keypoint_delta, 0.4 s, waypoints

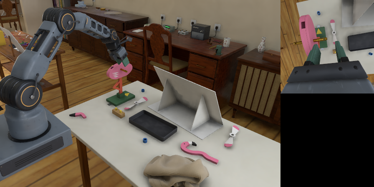R -95 486 1286, 35 88 32, 72 -4 -70, 45. Base. Camera 1556, 0 47 88, 100 -1 0

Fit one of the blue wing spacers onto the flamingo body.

R534583374507496507519488506 B500500500
